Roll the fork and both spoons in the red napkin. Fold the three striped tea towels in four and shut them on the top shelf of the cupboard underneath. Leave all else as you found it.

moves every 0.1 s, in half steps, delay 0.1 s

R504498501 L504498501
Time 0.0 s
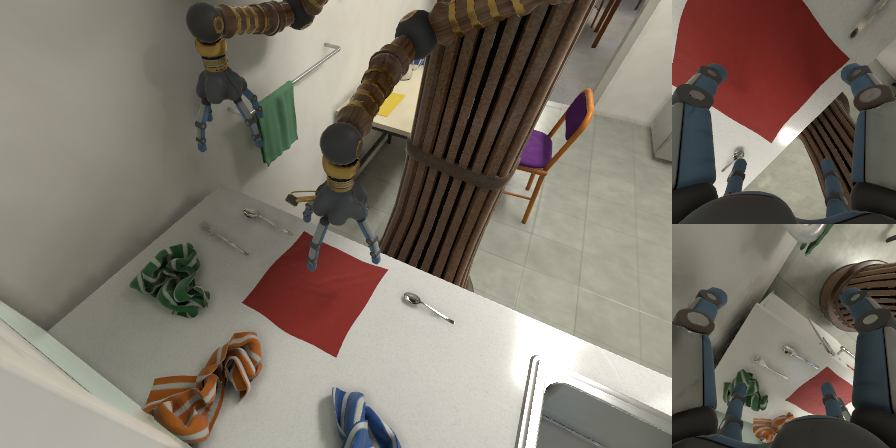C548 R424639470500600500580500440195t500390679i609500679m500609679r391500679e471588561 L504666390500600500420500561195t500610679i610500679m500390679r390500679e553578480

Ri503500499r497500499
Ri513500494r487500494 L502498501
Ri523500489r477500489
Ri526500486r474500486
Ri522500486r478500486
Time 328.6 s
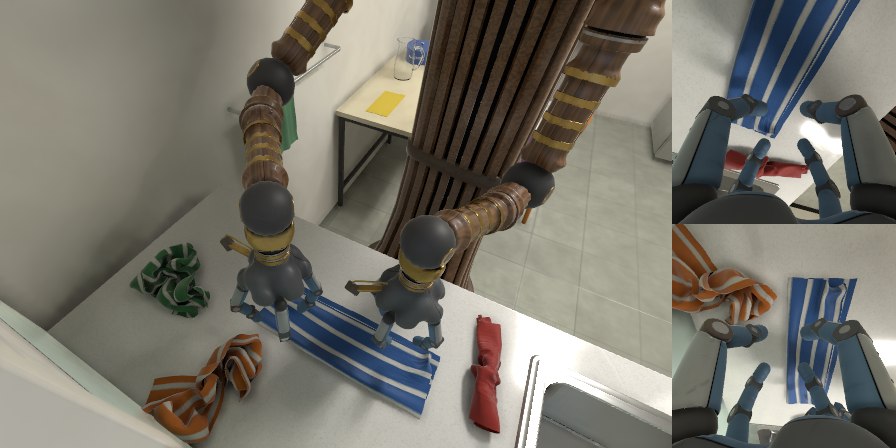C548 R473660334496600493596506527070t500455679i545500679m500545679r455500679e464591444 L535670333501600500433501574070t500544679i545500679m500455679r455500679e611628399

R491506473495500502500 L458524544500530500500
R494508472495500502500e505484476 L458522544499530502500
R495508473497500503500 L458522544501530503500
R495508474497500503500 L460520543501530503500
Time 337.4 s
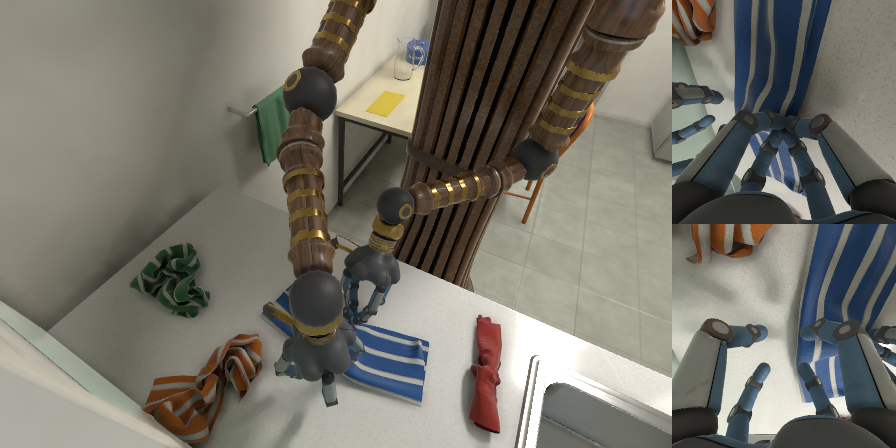C548 R495680313500600500596500527070t500455679i545500679m500545679r455500679e489583415 L514688347471581449466541585004t500512679i513504676m500488679r489498679e628633429

R503522508
R505526510
R506530513
R506528511
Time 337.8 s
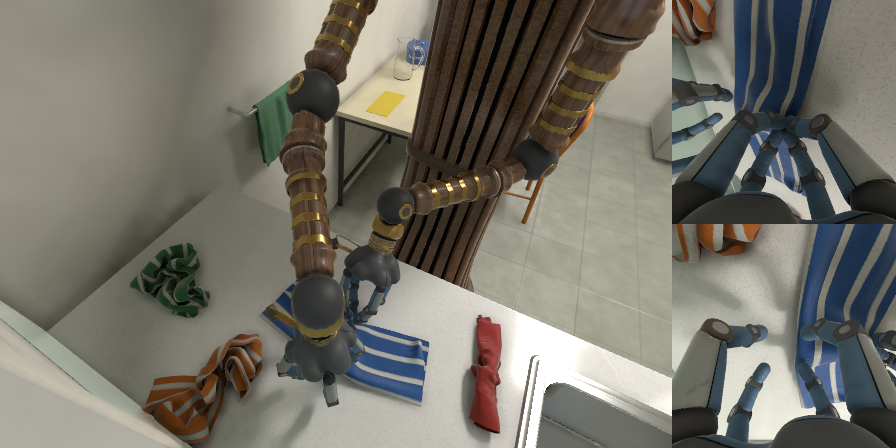C548 R496684315500600500596500527070t500455679i545500679m500545679r455500679e490585415 L514688347471581449466541585004t500512679i513504676m500488679r489498679e628633429

R505526508
R502522505
R501516503 Lm500522486
R499510502
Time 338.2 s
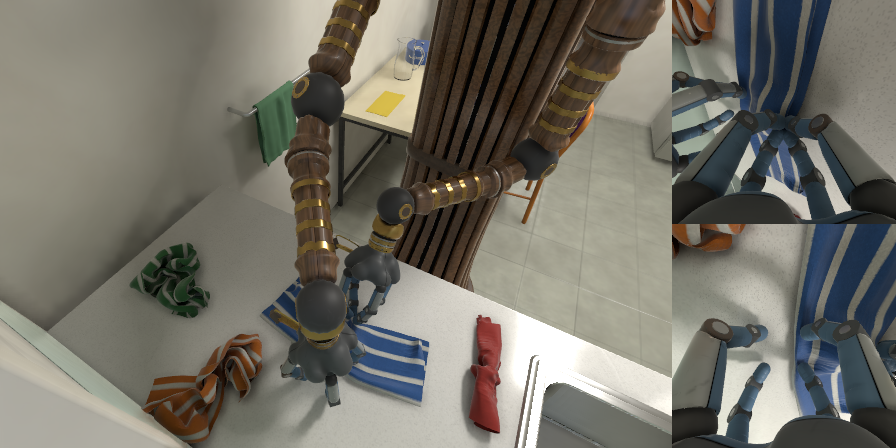C548 R496690316500600500596500527070t500455679i545500679m500545679r455500679e493586415 L514688347471581449466541585004t500512679i513504676m500488679r489498679e628633429

R501504503
Ri500499500
hold
hold
R502500505t500505500i496499500m500495500r504500500
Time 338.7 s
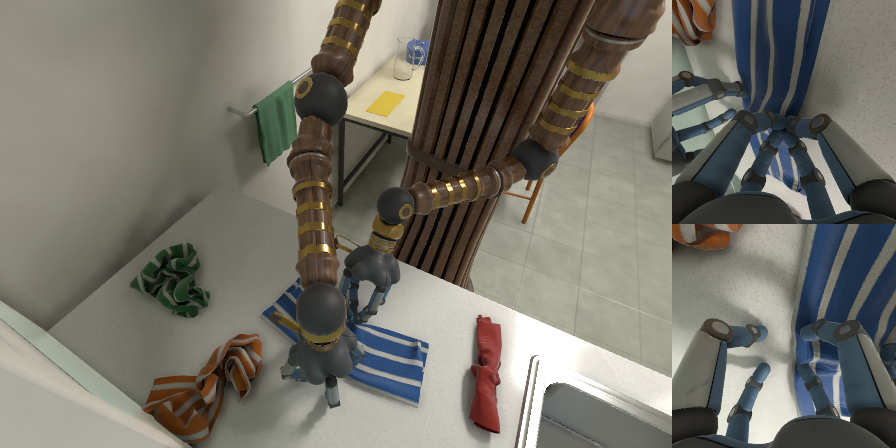C548 R496692316500600500596500527070t500455679i544500678m500544679r455500679e494586414 L514688347471581449466541585004t500512679i513504676m500488679r489498679e628633429

R504500506
R503500508t500505500r505500500
Rt500505500i496500500m500496500r505500500
R502498507t500505500i496500500m500496500r505500500
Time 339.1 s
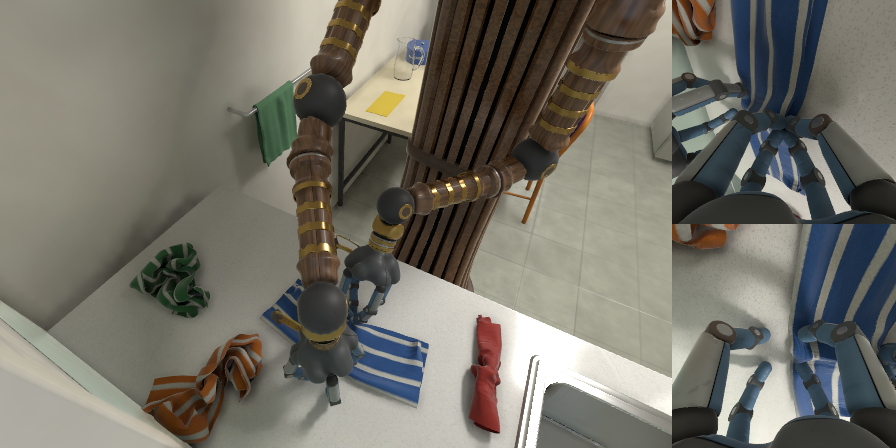C548 R497692316500600500596500527060t500460679i541500678m500540679r459500679e494587415 L514688347471581449466541585004t500512679i513504676m500488679r489498679e628633429

R503498508t500505500m500496500r505500500
R503498508t500505500i496500500m500496500r505500500
R503498508t500505500i496500500m500496500r505500500
R503498508t500505500i496500500m500496500r505500500
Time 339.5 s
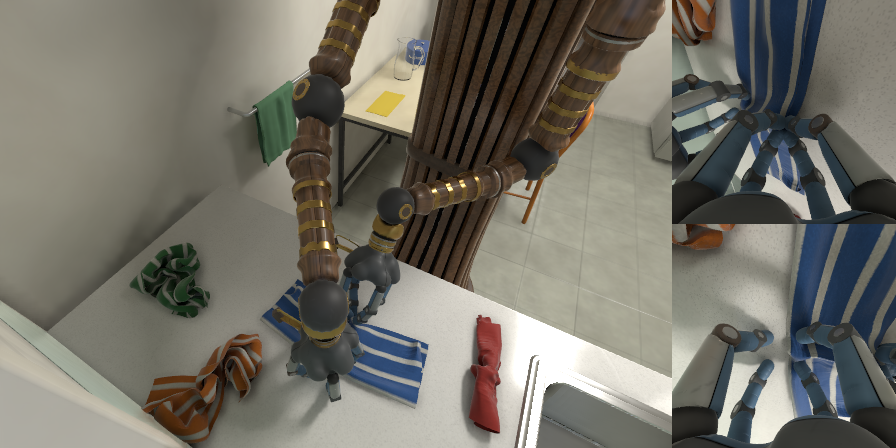C548 R497692317500600500596500527050t500466679i537500678m500536678r464500679e493588416 L514688347471581449466541585004t500512679i513504676m500488679r489498679e628633429

Rt500505500i496500500m500496500r505500500e500492494
R503500508t500505500i496500500m500496500r505500500
Rt500505500i496500500m500496500r505500500
R503498508t500505500i496500500m500496500r505500500
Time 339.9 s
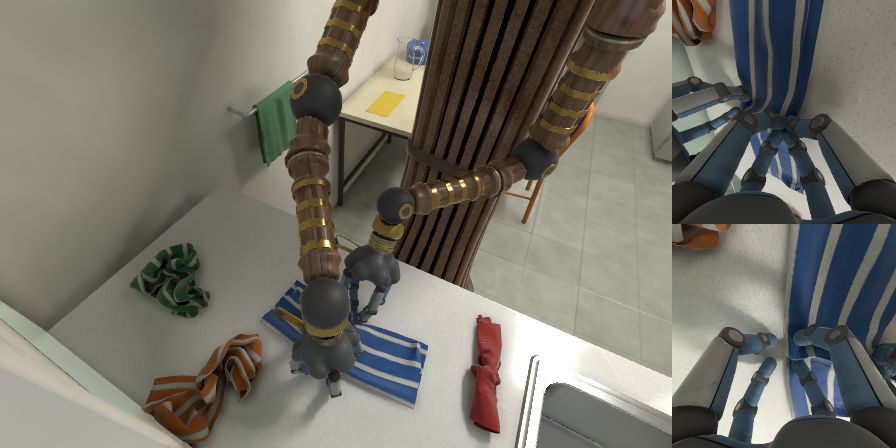C548 R498692318500600500596500527038t500473679i532499678m500530678r471500679e491588417 L514688347471581449466541585004t500512679i513504676m500488679r489498679e628632429

R503498508t500505500i496501501m500496501r505500500
Rt500505500i496501501m500496501r505500500
R502498505t500505500i495501500m500496500r505500500
R503500508t500505500i494500500m500495500r505500500
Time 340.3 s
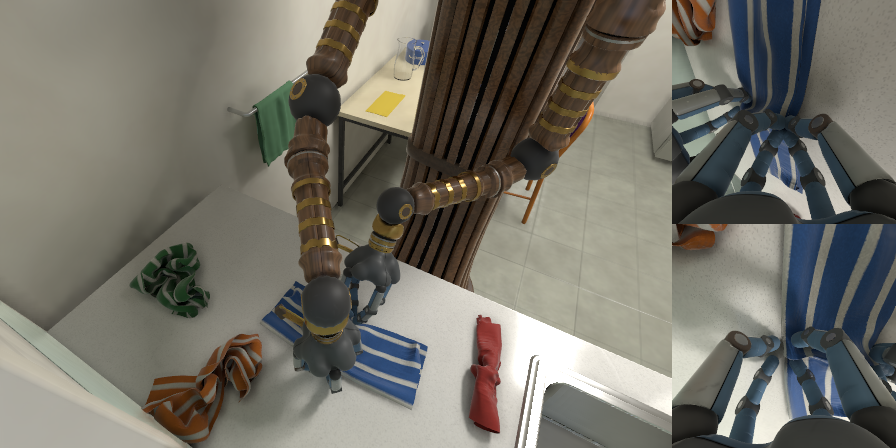C548 R498692319500600500596500527027t500479679i528500679m500526679r476500679e491589418 L514688347471581449466541585004t500512679i513504676m500488679r489498679e628632429

R503500508t500505500i494500500m500494500r505500500
R503498508t500505500i495500500m501495500r506500500
R504498506t500506500i494501500m501494500r506500500
R504498506t500506499i493501499m501494499r506500499
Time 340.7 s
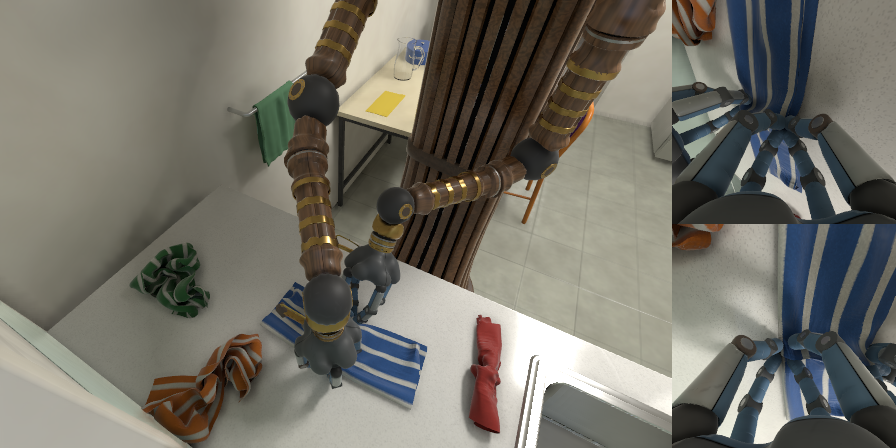C548 R499692320500600500596500527016t500485679i522499680m499521679r482500679e490589419 L514688347471581449466541585004t500512679i513504676m500488679r489498679e628632429

R502498507t500506499i493501499m501494499r506500499
R502500507t500506500i492501499m501493499r506500500
R504500506t500504500i497500499m501493499
Rt500501498m502497498r507500499
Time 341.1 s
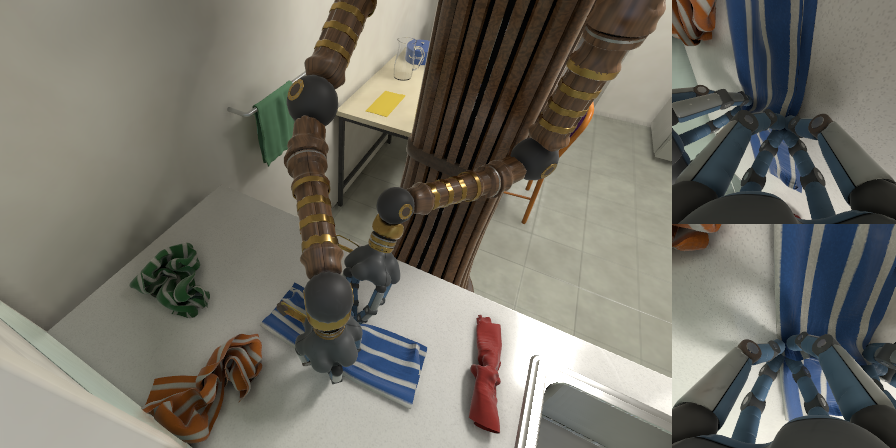C548 R499691321500600500596500527010t500488681i520500681m498518681r486501680e489590420 L514688347471581449466541585004t500512679i513504676m500488679r489498679e628632429

R502502505t500501498m502498498r510499500
Ri497501498r509499500
Rt500502499i496501498m501498499r509499499
Rt500506497i491500496m500493497r507499494
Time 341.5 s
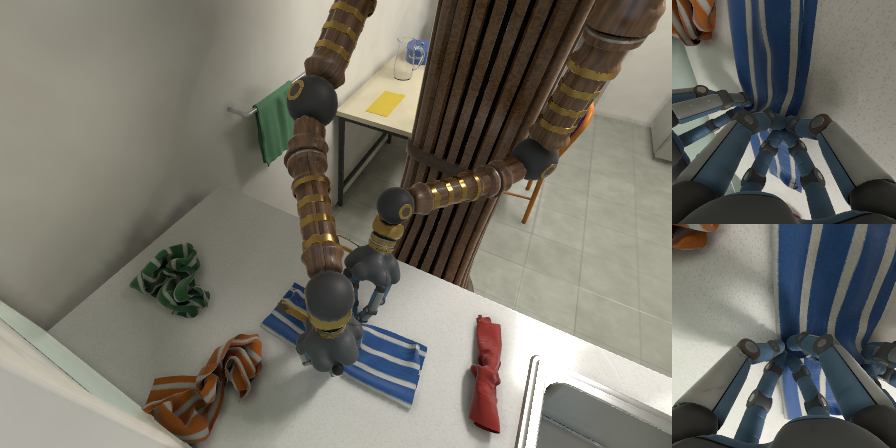C548 R499691321500600500596500527010t500487680i519500680m500517679r492501682e489590421 L514688347471581449466541585004t500512679i513504676m500488679r489498679e628632429

Rt500507496i490500495m500492496r508499492
hold
Ri493500497
hold
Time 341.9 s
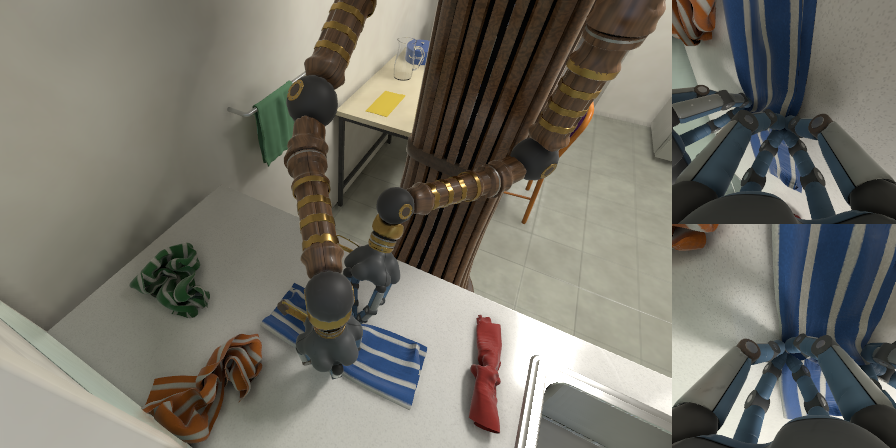C548 R499691321500600500596500527007t500489679i515500678m500515679r492502679e489590421 L514688347471581449466541585004t500512679i513504676m500488679r489498679e628632429

Rr508498496
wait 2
R501480503t500507497i492500496m500491496r510499495 L501482503498500499500
R501460503t500512494i486500492m500485492r517499490 L501462503
R499446502497500501500t500516490i479501487m500478487r524498484 L501448503497500501500
R501438503t500516490r525498483 L501444503497500503500
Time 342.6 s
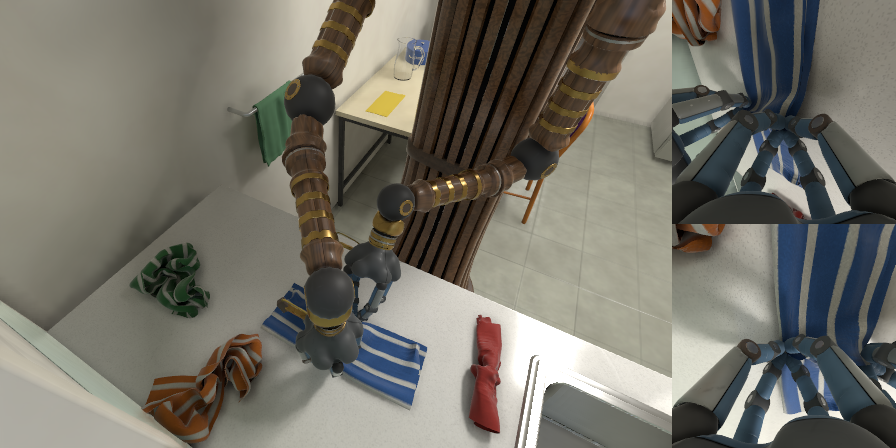C548 R499689321500600500596500527006t500489679i515499678m500514678r492502680e487590422 L514685347471581448466542584004t500512679i513504676m500488679r489498679e628632429

R500432504497500501500m500479487 L501438503
R500428504497500501500 L503434503496500500500
R498430506497502501500e472484506 L501432503495504502500
R497430507497506501500 L500434504495508502500
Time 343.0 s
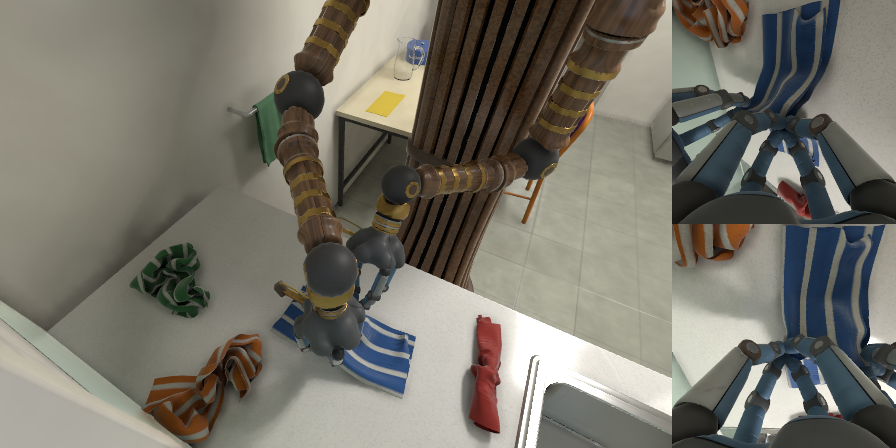C548 R499675321499600497596502527003t500491679i514498678m500513678r492502680e481590425 L514673347470579447466543584004t500512679i513504676m500488679r489498679e628632429

R496430511496508500500 L503434503494510500500
R496428511496510500500 L502434505494512500500
R493430512495512502500 L502434505493512502500
R491432512495512502500 L502434505493510502500
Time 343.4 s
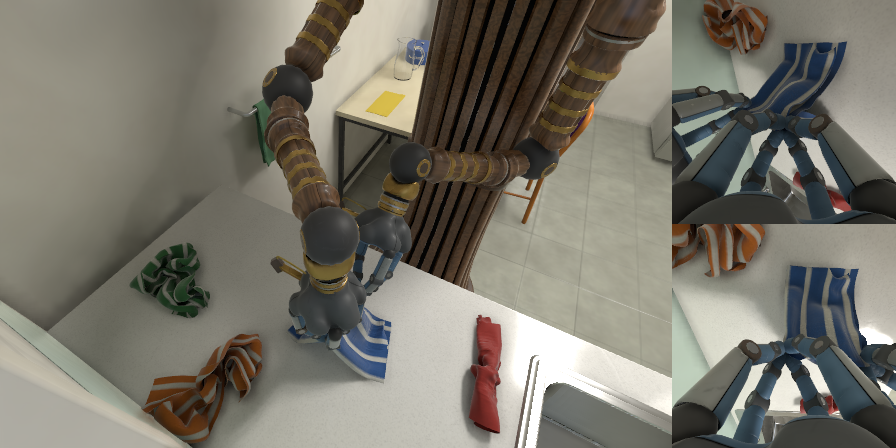C548 R498658323498600493598504521003t500491679i514498678m500513678r492502680e475588429 L514656348465577446472546584004t500512679i513504676m500488679r489498679e629632429

R490434515496510500500 L502438507494510500500
R487438518496512500500 L497444507494512500500
R480448524494516498500 L489454511494516498500
R473458532493520495500 L482462513493522495500
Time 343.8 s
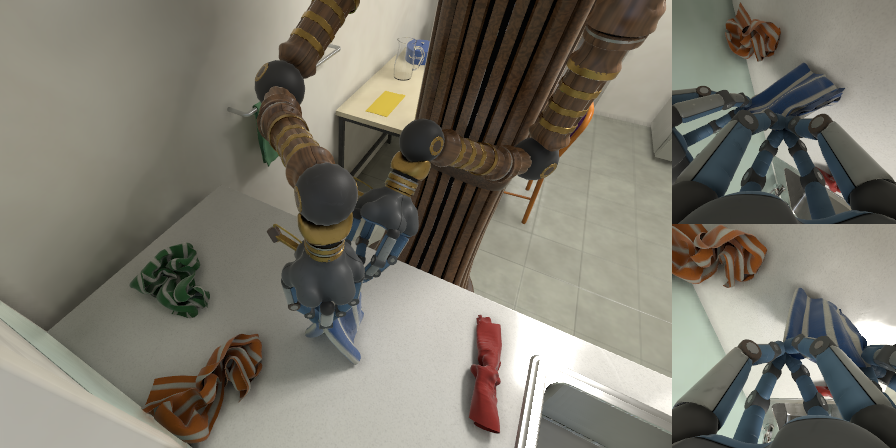C548 R495644326496599489599506512003t500491679i514498678m500513678r492502680e470588433 L514643349460574446479550584004t500512679i513504676m500488679r489497679e628632429

R465466540494524493500e475512542 L479472516492524493500
R459474544495528492500 L476478519493526491500
R454478547494528489500 L473480520495526492500
R455482549494528489500 L471480519492526493500
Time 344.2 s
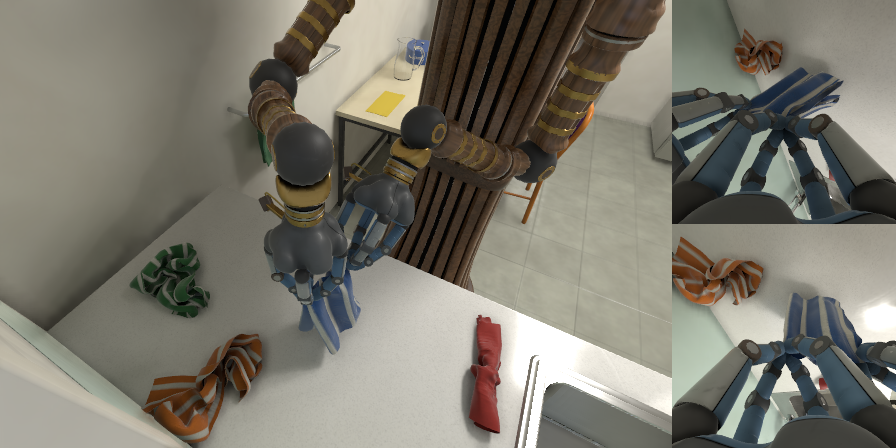C548 R488636333498599484600501494003t500491679i514498678m500513678r492502680e465591443 L509636352455574450497555583004t500512679i512504676m500488679r489497679e625632425

R455482549495528492500 L473482520492526493500
R455482549495528492500 L474482518493526491500
R455482549493528491500 L474482518495528492500
R455482549493528491500 L474482518495528492500
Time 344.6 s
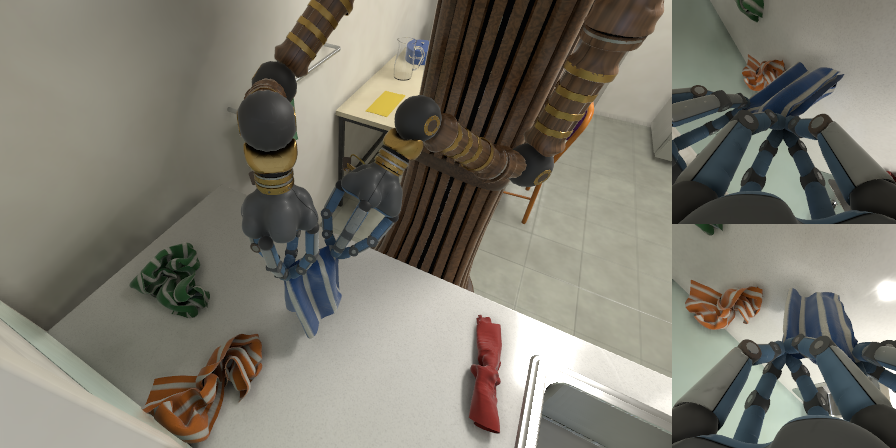C548 R479632342501598480597494475003t500491679i514498678m500513678r492502680e464598455 L503633356451574454514559580004t500512679i512504676m500488679r489497679e622632421

R455482549495528492500 L474482518493526491500
R458484548495526492500 L473482520493526491500
R457488550493526491500 L471484519494526493500
R457492552493526491500 L467488519495526492500
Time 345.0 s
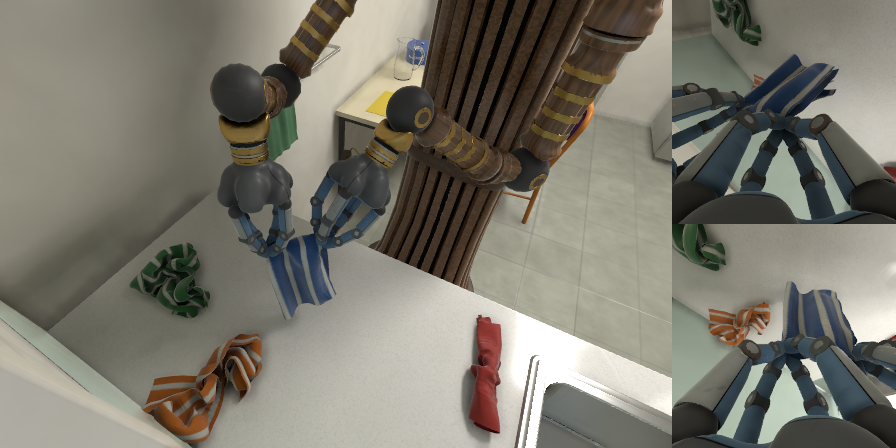C548 R467628354504596473587484454003t500491679i514498678m500513678r492502680e466604467 L495629360447576462536561570004t500511679i512504676m500488679r489497679e616632416

R457496552493526491500e513524550 L461494524493526491500
R457500552492524488500 L456498526491524490500
R458504555492522488500 L454502525490524488500
R459506557491522490500 L454504525490524488500
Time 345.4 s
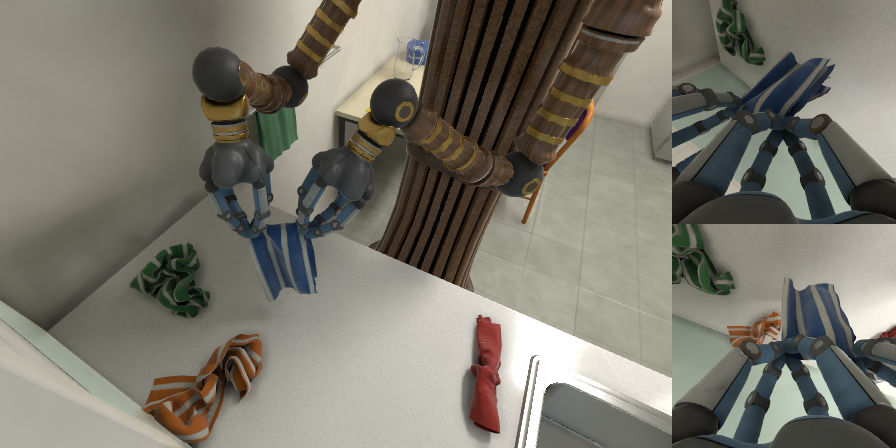C548 R458627363505594467577475441003t500491679i513498678m500513678r492502680e470611479 L488628365445577467551562560004t500511679i512504676m500488679r489497679e610630410

R459508557491524490500 L453504527489524489500
R460508555492524488500 L453504527491524490500
R460506555492524488500 L451504526491526490500
R458506555491524490500 L451506526491526490500e457478462
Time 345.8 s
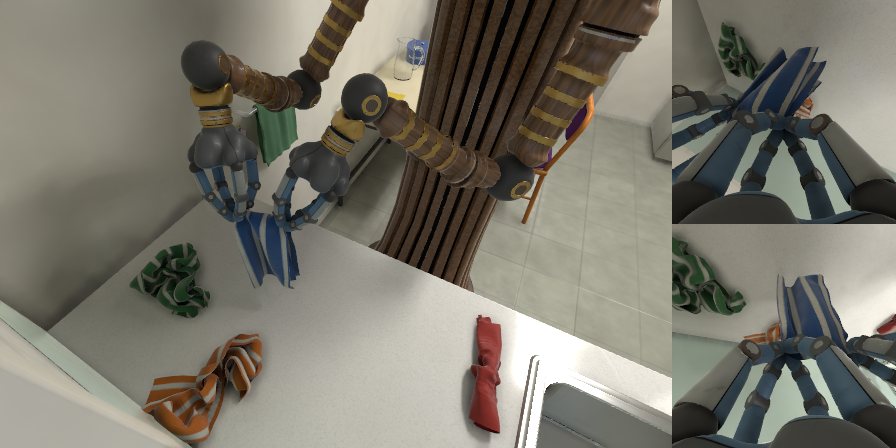C548 R447629377507590458561463430003t500491679i513498678m500513678r493502680e479618489 L475629371448580471568560542004t500511679i512504676m500488679r489497679e601627403

R459506553491522490500 L454506525491524490500
R462506550491522490500 L457504522489522489500
R468506545493520491500 L461502524491522490500
R472504541495518492500 L467502519495518492500
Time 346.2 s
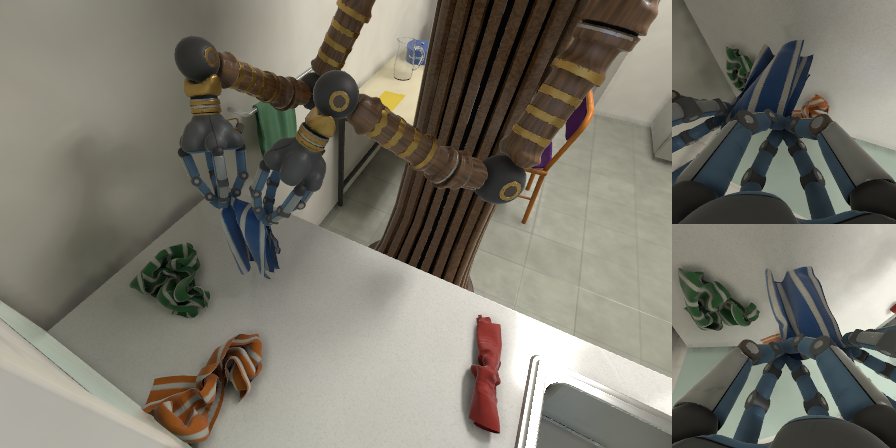C548 R437631388506586450544453424003t500491679i513498678m500513678r493502680e487622495 L464631376450582474579556524004t500511679i512504676m500488679r489497679e592623396

R480502531496514494500 L475502516496514494500
R485502522497508497500 L482500513497510497500
R493500512 L493498506
R500498504500502500500
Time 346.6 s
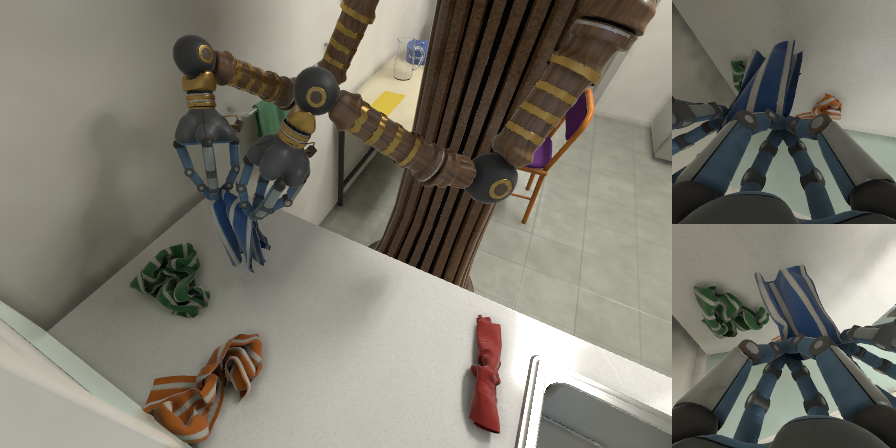C548 R432632394505584446534448422003t500491679i513498678m500513678r493502680e492624497 L458632380451584476584553514004t500511679i512504676m500488679r489497679e585619393

hold
hold
L502498501
hold
